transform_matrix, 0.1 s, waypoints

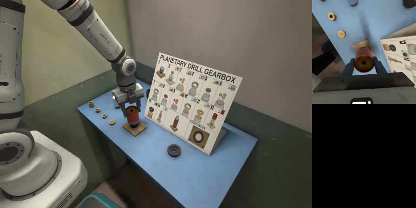R 445 -94 104, 0 -1 -100, 86 -51 0, 54. Base. Camera 35 -482 593, 66 42 -63, 51 -86 -3
matrix: 0.513 0.858 -0.002 0.445 0.858 -0.513 -0.008 -0.094 -0.008 0.002 -1.000 0.104; gripper: 0.054
base: 0.000 0.000 0.000

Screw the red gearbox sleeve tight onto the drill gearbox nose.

matrix: 0.528 0.849 -0.001 0.445 0.849 -0.528 -0.007 -0.094 -0.007 0.003 -1.000 0.105; gripper: 0.052
